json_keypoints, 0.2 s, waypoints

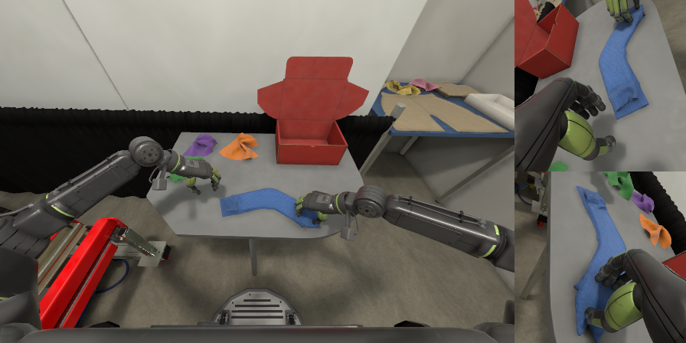R 385 -177 804, 4 6 -100, 54 84 7, 41, tips 15 19 124, 21 75 125, 4 75 125, -13 76 121, -27 77 109. L 452 176 879, 0 0 -100, -37 93 0, 40, tips 15 -19 124, 21 -75 125, 4 -74 125, -13 -75 122, -28 -77 109. Base. Head 0 48. Camera 101 0 1361, 67 0 -74, 0 -100 0
{"right": {"points": [380.2, -184.1, 923.2, 368.4, -202.5, 801.3, 401.7, -151.0, 805.8], "thumb": [15.1, 18.8, 124.0], "index": [21.0, 75.1, 125.4], "middle": [4.1, 75.5, 125.0], "ring": [-12.7, 75.6, 121.5], "little": [-27.4, 77.4, 109.4]}, "left": {"points": [452.9, 176.1, 998.8, 441.3, 204.1, 878.9, 463.4, 148.2, 878.8], "thumb": [14.7, -19.3, 124.4], "index": [20.7, -74.6, 125.4], "middle": [4.0, -74.3, 125.3], "ring": [-12.7, -75.2, 121.6], "little": [-27.5, -76.7, 109.0]}, "base": [0.0, 0.0, 0.000], "head": [-0.001, 0.837]}

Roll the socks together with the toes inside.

{"right": {"points": [380.9, -183.4, 916.4, 369.1, -201.8, 794.5, 402.3, -150.5, 798.9], "thumb": [15.2, 18.8, 124.0], "index": [21.0, 75.2, 125.4], "middle": [4.2, 74.8, 124.9], "ring": [-12.7, 75.7, 121.5], "little": [-27.4, 77.3, 109.4]}, "left": {"points": [453.3, 177.5, 998.6, 441.4, 204.7, 878.5, 463.5, 148.7, 878.7], "thumb": [14.8, -19.1, 124.4], "index": [20.7, -74.6, 125.3], "middle": [4.0, -73.9, 125.2], "little": [-27.4, -77.2, 109.0]}, "base": [0.6, 0.5, 0.000]}
